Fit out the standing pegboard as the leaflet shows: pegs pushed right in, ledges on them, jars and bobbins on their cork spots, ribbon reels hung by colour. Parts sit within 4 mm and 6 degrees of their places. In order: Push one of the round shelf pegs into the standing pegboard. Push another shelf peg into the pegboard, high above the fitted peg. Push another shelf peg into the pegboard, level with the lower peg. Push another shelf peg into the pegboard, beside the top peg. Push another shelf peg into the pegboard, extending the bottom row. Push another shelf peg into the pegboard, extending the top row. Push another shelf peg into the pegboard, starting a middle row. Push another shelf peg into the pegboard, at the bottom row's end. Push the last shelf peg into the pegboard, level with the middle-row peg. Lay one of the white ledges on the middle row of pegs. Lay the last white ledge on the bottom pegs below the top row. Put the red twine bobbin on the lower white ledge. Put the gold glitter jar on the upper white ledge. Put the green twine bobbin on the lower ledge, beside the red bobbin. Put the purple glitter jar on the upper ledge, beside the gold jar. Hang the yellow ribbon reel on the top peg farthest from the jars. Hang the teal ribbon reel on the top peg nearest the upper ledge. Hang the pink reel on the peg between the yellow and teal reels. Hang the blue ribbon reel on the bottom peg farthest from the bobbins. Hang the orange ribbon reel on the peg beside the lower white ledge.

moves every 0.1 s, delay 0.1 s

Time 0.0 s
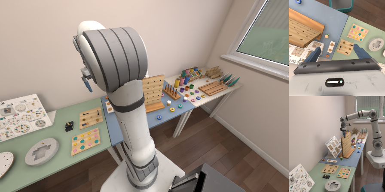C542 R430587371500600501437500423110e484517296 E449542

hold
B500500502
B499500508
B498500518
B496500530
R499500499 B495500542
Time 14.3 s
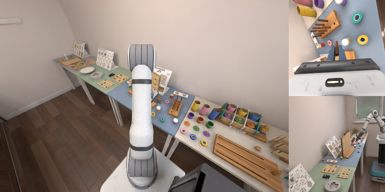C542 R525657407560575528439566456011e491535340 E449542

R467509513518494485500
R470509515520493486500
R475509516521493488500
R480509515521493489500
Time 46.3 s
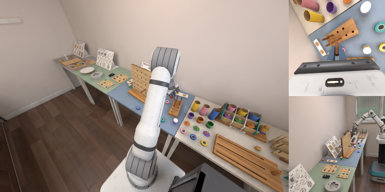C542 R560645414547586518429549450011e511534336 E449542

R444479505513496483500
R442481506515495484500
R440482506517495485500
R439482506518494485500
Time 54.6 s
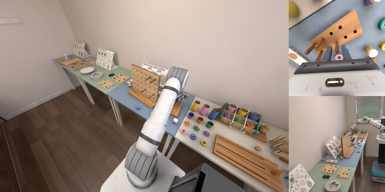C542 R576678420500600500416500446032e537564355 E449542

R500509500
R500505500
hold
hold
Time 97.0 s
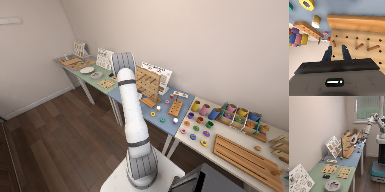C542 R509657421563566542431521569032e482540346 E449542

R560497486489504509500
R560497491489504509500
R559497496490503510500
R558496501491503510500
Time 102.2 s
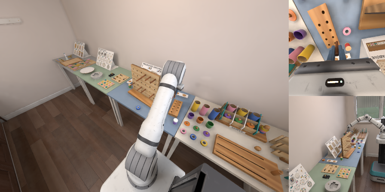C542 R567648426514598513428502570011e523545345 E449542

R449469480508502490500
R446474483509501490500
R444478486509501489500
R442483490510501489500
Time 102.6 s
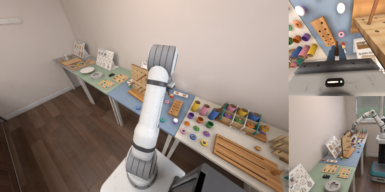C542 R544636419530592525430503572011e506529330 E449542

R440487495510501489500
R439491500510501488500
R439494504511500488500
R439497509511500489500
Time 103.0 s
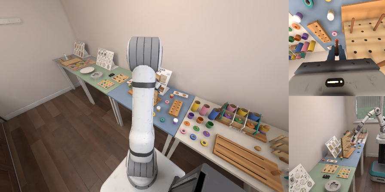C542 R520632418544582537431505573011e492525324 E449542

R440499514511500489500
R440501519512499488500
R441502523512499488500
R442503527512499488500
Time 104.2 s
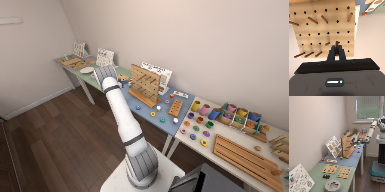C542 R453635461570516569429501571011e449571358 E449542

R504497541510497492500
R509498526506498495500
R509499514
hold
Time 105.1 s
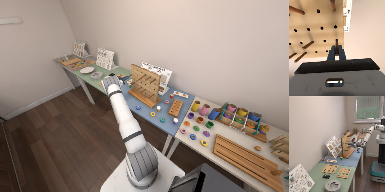C542 R454634476568500573427500568011e450582365 E449542

R502500502
R504500504
R507500506
R508499507499500501500
R507499507
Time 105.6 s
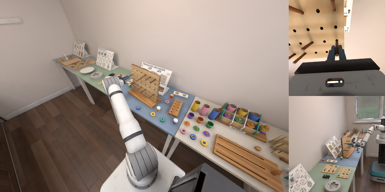C542 R457634478569500573427500569011e451583366 E449542

R507499507
R508500508
R509500509
R509500509
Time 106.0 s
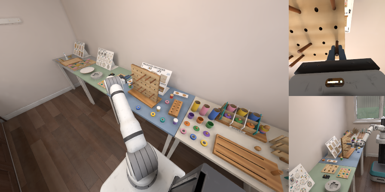C542 R460634482568501573427500568011e453584367 E449542

R509500509501500499500
R506500506
R504500504502500498500
R503500502502500498500
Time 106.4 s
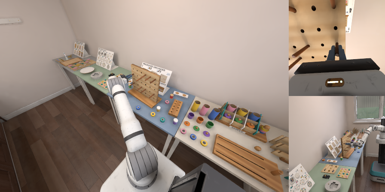C542 R463634485568500573427500568011e455587369 E449542

R503500502502500499500
hold
hold
R503500502501500499517
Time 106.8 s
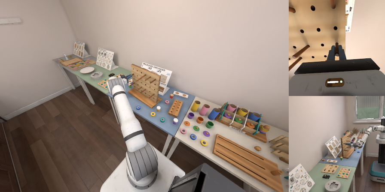C542 R463634485568498573427500568011e455587369 E449542

hold
hold
hold
hold
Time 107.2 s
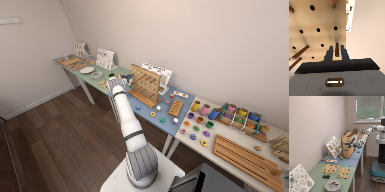C542 R463634485568496573427500568028e455588369 E449542

hold
R498499498
R495499494
R490499488
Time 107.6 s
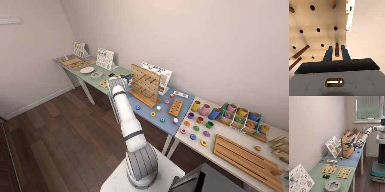C542 R462634485568496573427500568028e454587369 E449542

R484500482
R482500475497500501500
R484499467494500501500
R492499459489499503500
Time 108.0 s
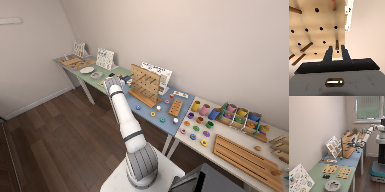C542 R456634476568499573427501568028e450579364 E449542

R503500452483498505500
R515499447478498506500
R525499445476498507500
R532501446476498508500
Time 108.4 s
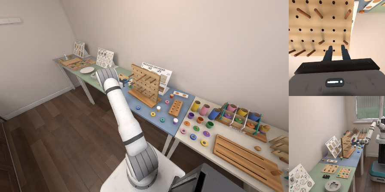C542 R460634452564527572423515562028e455555350 E449542

R537502448476498509500
R539503449476499510500
R540503449476499510500
R540504450477499511500
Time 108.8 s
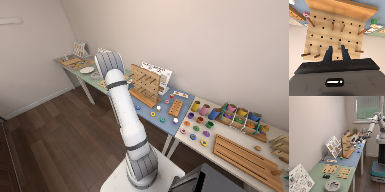C542 R473635432557555561419524554028e469535335 E449542

R540505450477499512500
R540506450478499513500
R539507450479499513500
R538507450480499514500
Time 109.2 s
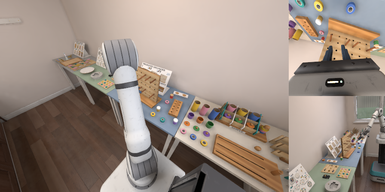C542 R490638411544580541414525544028e484525321 E449542

R536507451481499515500
R535507452483498515500
R534508452484497515500
R532507452485497515500
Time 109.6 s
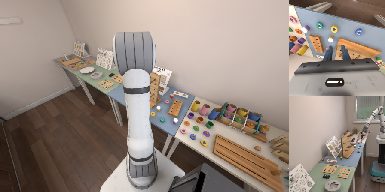C542 R506641389524595518408516535028e494520310 E449542

R530506453487497515500
R525504460490497513500
R518503472493497509500
R510501484496498505500
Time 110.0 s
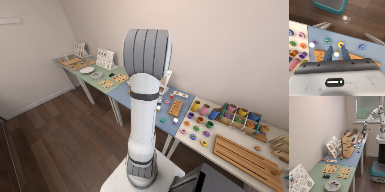C542 R517643371503600503404502529028e500519305 E449542

R504500494
R501500499499500500500
hold
hold
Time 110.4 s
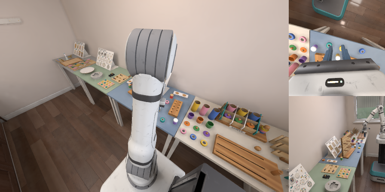C542 R519644368500600500404500528028e500519305 E449542

hold
hold
B503500496
B509500490
B514500480
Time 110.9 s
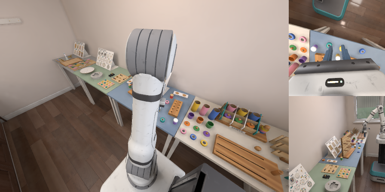C542 R519644368500600500404500528028e500519306 E449542

R500500501 B520500470
B526499461
B532499451
B537499442
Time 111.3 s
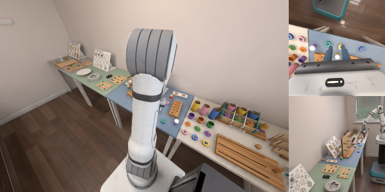C542 R519643368500600500404500528028e500519305 E449542

R500501500500501500500 B541498434
R500500500 B545498427
B549496419
R500500501 B552496413
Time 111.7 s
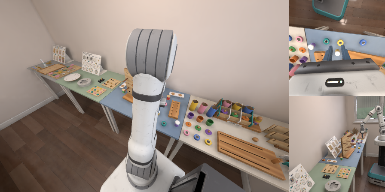C542 R519643368500600500404500529028e499519307 E449542

B554495409
B555494405
B556492402
B556491402
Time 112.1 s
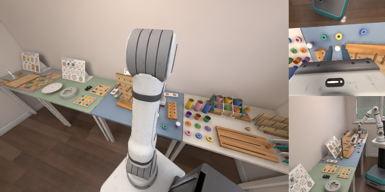C542 R519644368500600500404500529028e501519305 E449542

B555491407
B555489414
B553488422
B549489429
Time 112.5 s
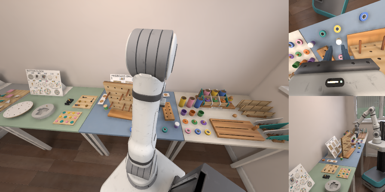C542 R519644368500600500404500529028e499519306 E449542

B546488439
B544486449
B538487455
B533487462
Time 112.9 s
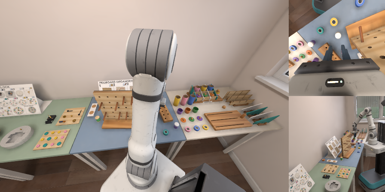C542 R520644367500600500404500529028e500519304 E449542

B530485475
B524485481
B517486488
R500499497 B510485498
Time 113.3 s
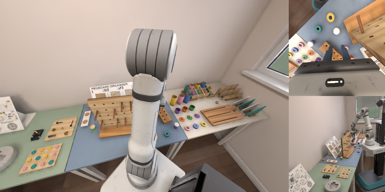C542 R520644368500600500404500529028e501519305 E449542

R499500500500499500500
hold
hold
hold
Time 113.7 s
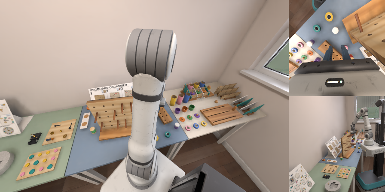C542 R519644368500600500404500528028e501519305 E449542

hold
hold
R500501505500496500540 B500500500
R501502511499491499540
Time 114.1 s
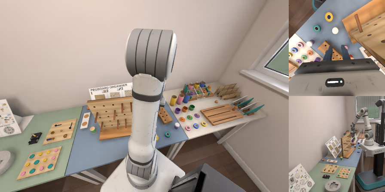C542 R519644368500600500404500527028e501519306 E449542

R500505521499485499540
R500507528499480499540
R501508534499476498534
R499509538498474498500
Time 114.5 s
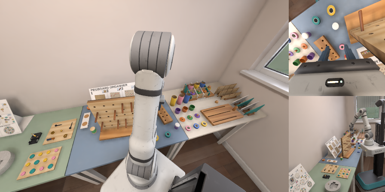C542 R519646378502600498400502502058e502523317 E449542

R498509540498474498500
R497509541499475497500
R496509543500475497500
R495509544499474498500
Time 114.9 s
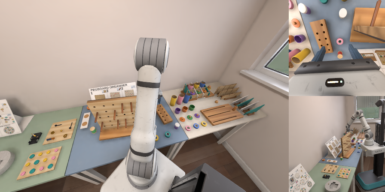C542 R518650396507600497407505464078e502529331 E449542

R496510544499474497500
R496510543499474497500
R496509542499475497500
R496510542499475497500
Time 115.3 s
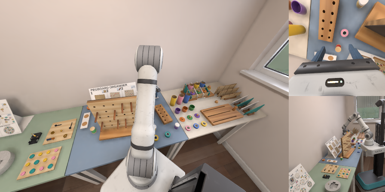C542 R516654417512599499431508428078e501539345 E449542

R497511541499474497500
R497511540499474497500
R498511538499475497500
R498512536498475496500
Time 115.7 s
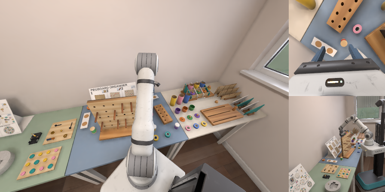C542 R515659434517599502464508407078e499550356 E449542

R498513533498474496500
R498514531498474497500
R499515528499475497500
R500517525499475497500
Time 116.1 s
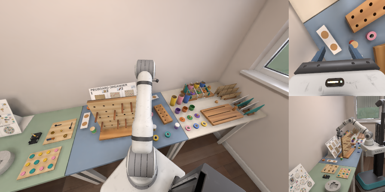C542 R515665446521598505498505400078e498561365 E449542

R501519521498475496500
R501521518498476496500
R501523513499481497500
R502522508499487499500
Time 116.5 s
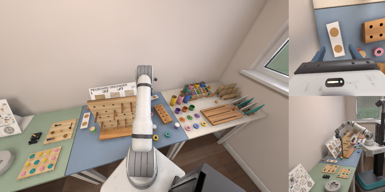C542 R515673455523597509534501406078e497570370 E449542

R502517503
R501510502500498500500
R500505500
hold
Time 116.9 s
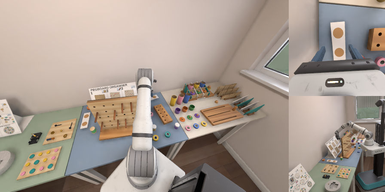C542 R515680457523597510542500409078e498573372 E449542

hold
hold
hold
R502502499501501500500
R504505498501502499500
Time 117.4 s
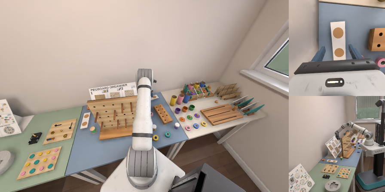C542 R516680456523597511542500409078e498573372 E449542

R505510497
R505516497500501500500
R505521499
R504523500
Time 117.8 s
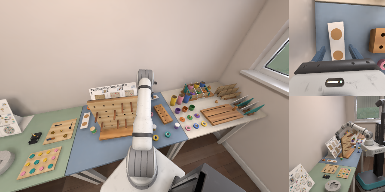C542 R518687456524596511540500408078e499577374 E449542

R502520501
R501516501
R501510501
R501506500
